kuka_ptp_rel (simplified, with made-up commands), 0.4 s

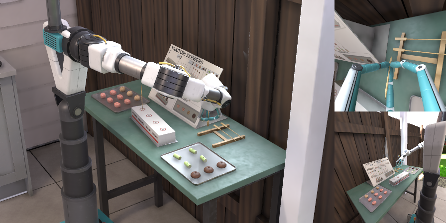R joints 89 83 -118 101 -63 33 -62, 510 -328 85, 39 45 -80, -41 -69 -59, 1, tips 0 -8 199, 5 3 199, -5 3 199. Torso joints 471. Base. Camera -903 -1849 1156, 55 71 -45, 79 -62 -1

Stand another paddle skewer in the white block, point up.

PTP_REL {A1 11.03, A2 -7.29, A3 1.22, A4 11.92, A5 -30.37, A6 21.06, A7 34.35}
GRIP(0.3)
SET_middle({middle_x 0.4, middle_y -1.0, middle_z -0.3})
SET_torso({t1 1.3})
